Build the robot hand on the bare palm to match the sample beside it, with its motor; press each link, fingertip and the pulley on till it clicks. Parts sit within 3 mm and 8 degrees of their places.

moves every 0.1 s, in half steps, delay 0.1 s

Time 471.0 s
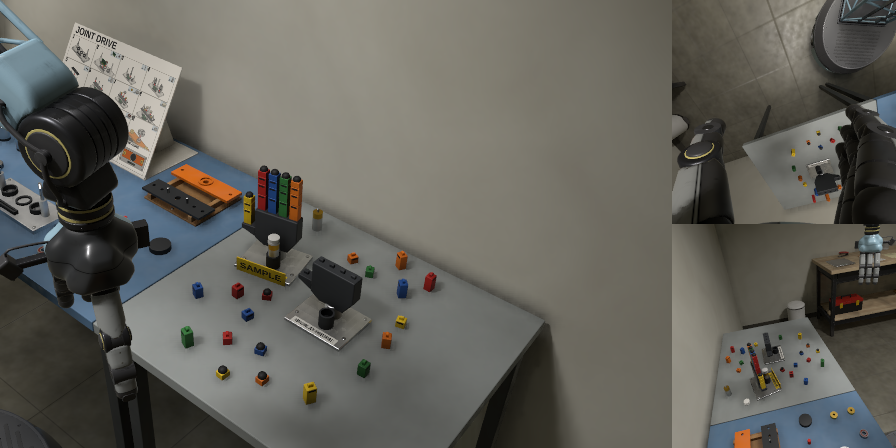C535 R439661416500600500454500589152t500408676i530590678m500590678r470590678e350530455

hold
B504500494
B512500480
B523499464
R502502498 B530499453
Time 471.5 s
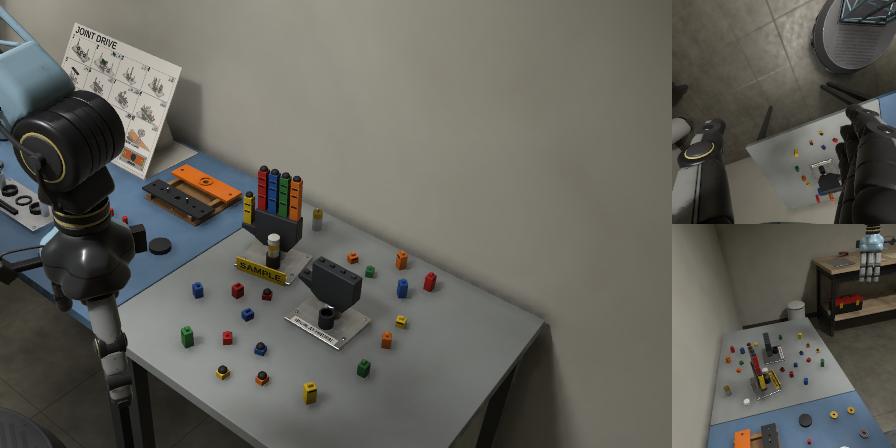C535 R439661412500600500457500590152t500408676i530590678m500590678r470590678e351530455

R500500498 B531499452
B525499459
B515500475
hold
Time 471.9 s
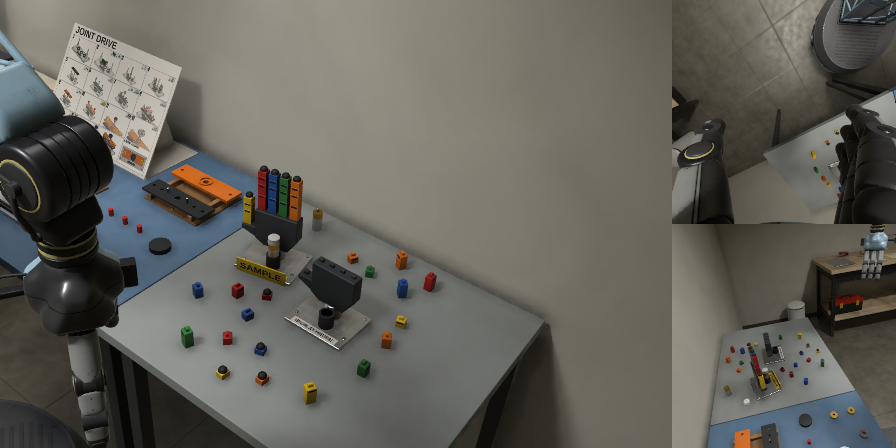C535 R438661399500600500469500595152t500408676i530590678m500590678r470590678e356530453

R500500502
hold
hold
hold
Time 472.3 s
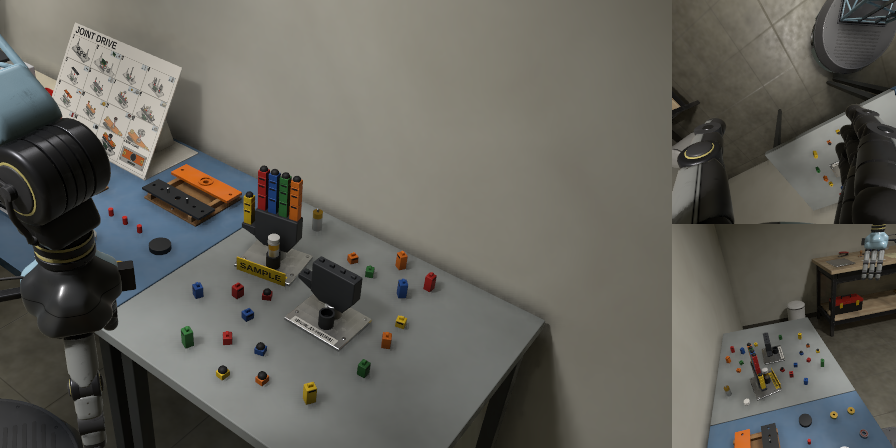C535 R438661399500600500470500595152t500408676i530590678m500590678r470590678e357530453

hold
R500500500
R500508500e500508500
R500520500e500520500
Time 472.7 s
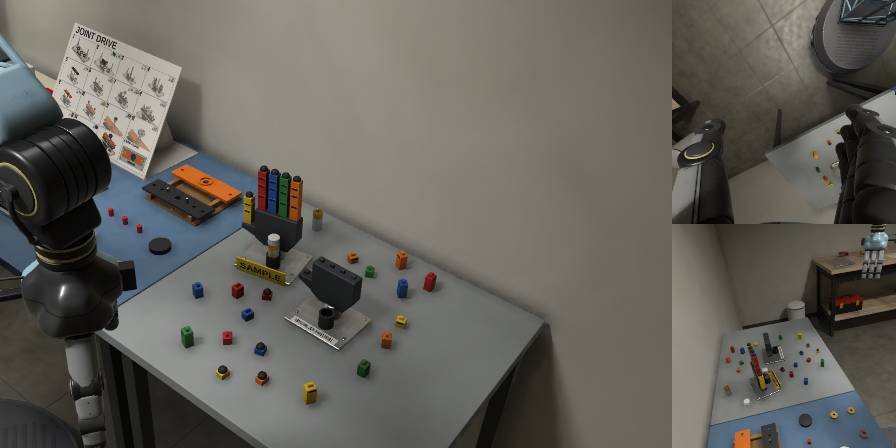C535 R438661399500600500470500595152t500408676i530590678m500590678r470590678e357530453

R500532500e500534500
R500544500e500542500
R500554500e502546496
R500552500e502544496
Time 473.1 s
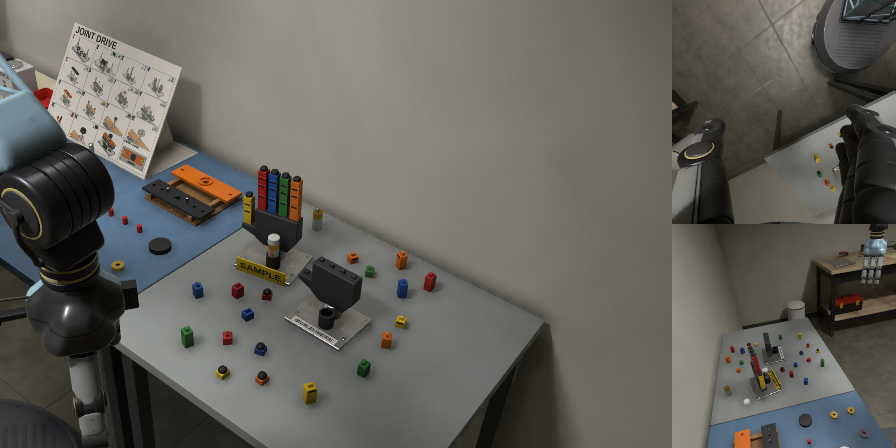C535 R438669399500600500470500595152t500408676i530590678m500590678r470590678e357537453

R500544500e500542498
R498540502e500540502
R498538502e498540502
R500540500e500542500
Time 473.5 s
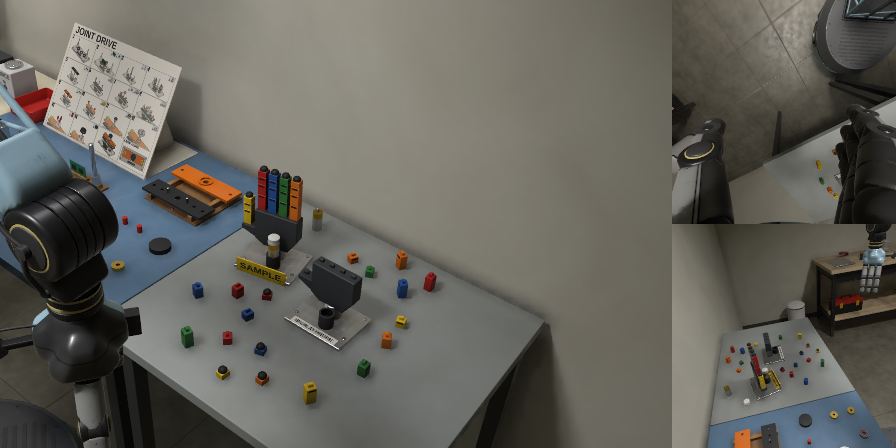C535 R438679399500600500470500595152t500408676i530590678m500590678r470590678e358546452

R500540500e500542500
R500540500e500542500
R500540500e500542500
R500542500e500542500
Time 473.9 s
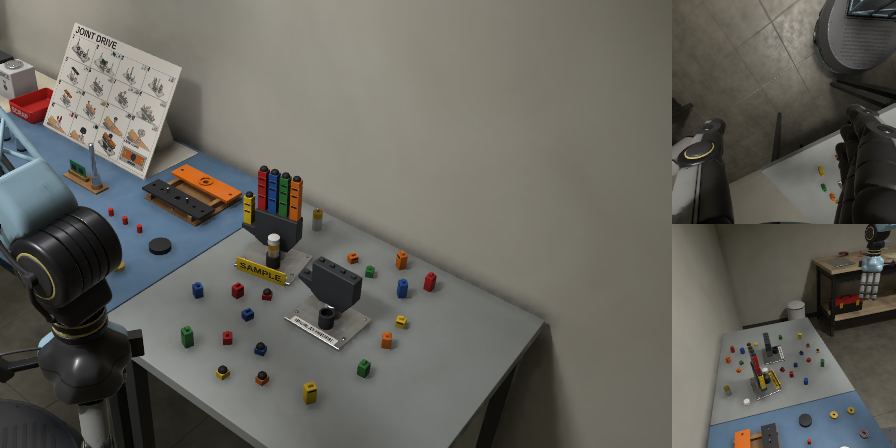C535 R438688399500600500470500595152t500408676i530590678m500590678r470590678e358555452

R500538500e500540502
R500528500e496538506
R500512500e496522506
hold
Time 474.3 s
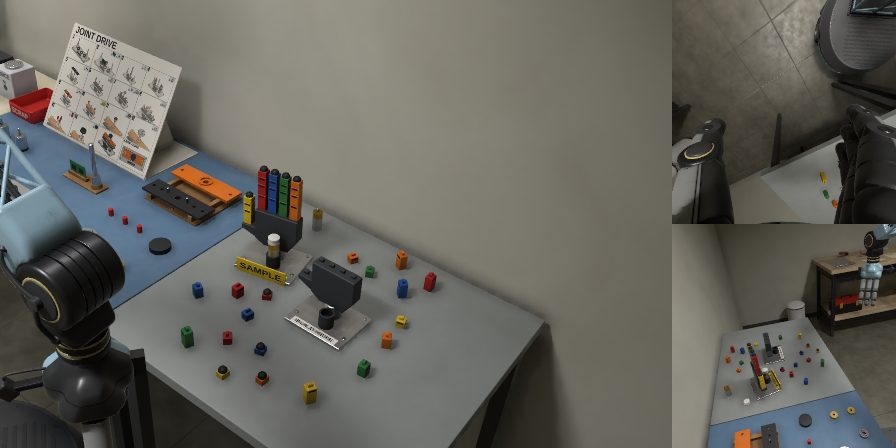C535 R438695399500600500470500595152t500408676i530590678m500590678r470590678e357564453

R500500500
hold
hold
hold
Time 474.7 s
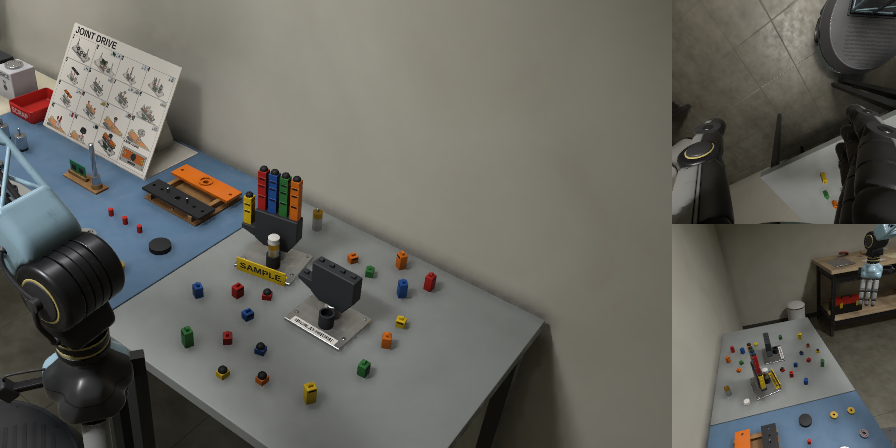C535 R438695399500600500470500595152t500408676i530590678m500590678r470590678e357564453

Ri500504499r500504499
Ri500514494r500514494
Ri500522488r500522488
Ri500520488r500520488
Ri500516489r500516489
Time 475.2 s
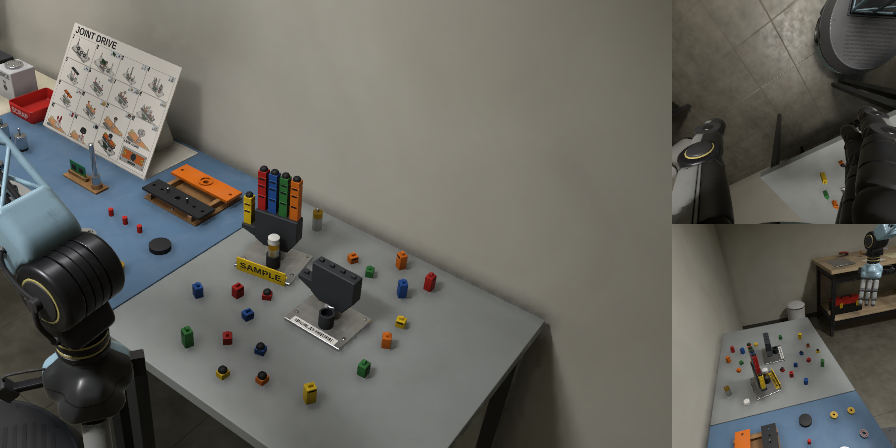C535 R438695399500600500470500595152t500408676i530606671m500590678r470606671e357564453

Ri500515489r500515489
Ri500511491r500511491
hold
Rt500501500
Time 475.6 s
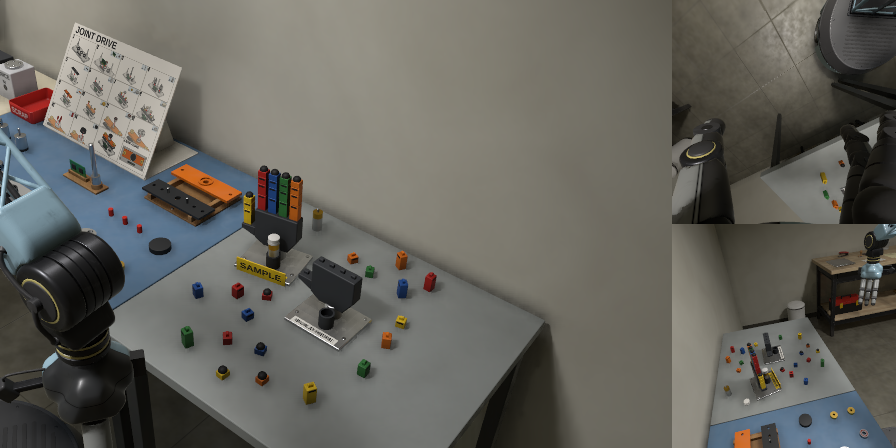C535 R438695399500600500470500595152t500407676i530623658m500590678r470623658e357564453

R504492510500502500500t500504500m500496500
R508482522500506502500t500507500m500493500
R516476554500516502500t500510500m500490500
R526478586500528504500t500511500m500490500
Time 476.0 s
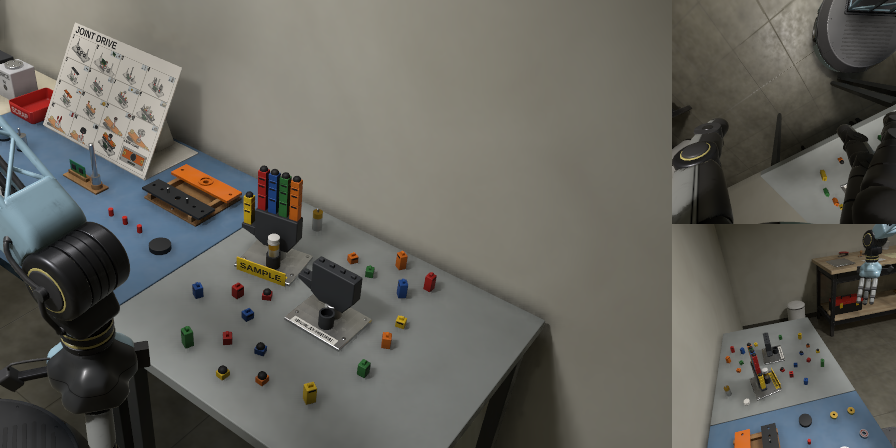C535 R439693403499600500473500596148t500413676i530625657m500584679r470625657e357564455

R534478612500534506500t500510499m500490499
R538480620500536506500t500508499m500489499
R538480622500536506500t500506500m500490500
R536482624502538506500t500506500m500490500
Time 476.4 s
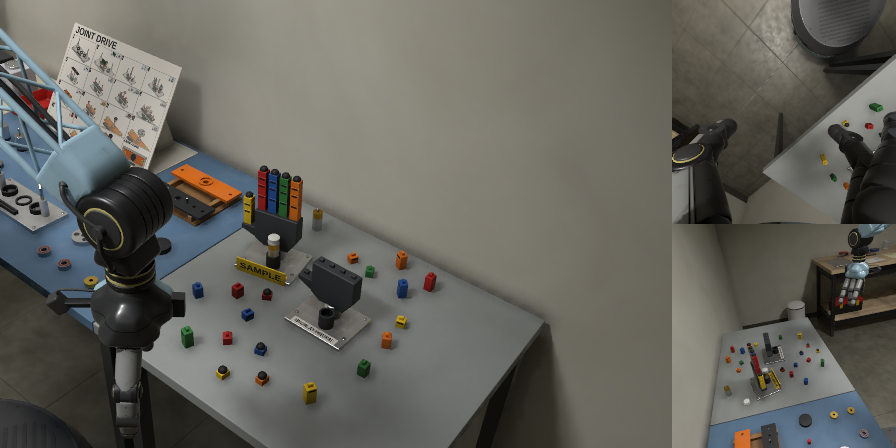C535 R447688426496600500498500600123t500424676i530625657m500571678r470625657e360560466

R538484622504538506500t500507500m500489500
R538486620504536506500t500508500m500488500
R540486622504536506500t500508500m500488500
R538486624504538506500t500508500m500488500
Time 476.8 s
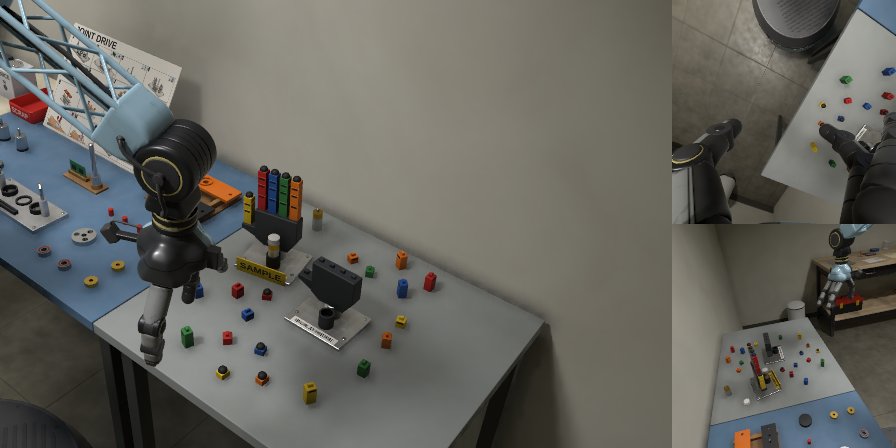C535 R454685452492600503526500597103t500431676i530625657m500558678r470625657e363558475

R538486622504538506500t500508500m500488497e522504518
R538488620506538506500t500509500m500488492
R538488620506538504500t500509499m500489487
R538490624506538504500t500510499m500490485
